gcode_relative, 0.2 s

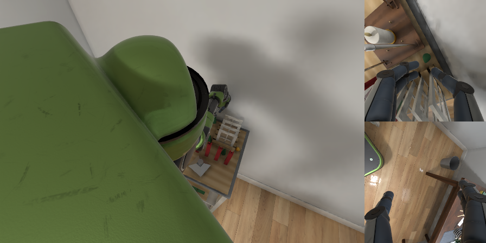R 339 -317 111, 40 -15 -90, 85 -31 43, 126, tips 0 -75 146, 12 74 147, -12 74 147. L 531 613 140, -9 7 -99, 99 12 -8, 24, tips 0 20 145, 12 -21 146, -12 -21 146. Base. Head 68 55. Camera 59 68 998, 22 54 -82, 93 -38 0

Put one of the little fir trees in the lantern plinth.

T2 G91 G1 X0.0 Y0.2 Z-7.1 A-0.1 B-0.2 C-0.5 S26.2
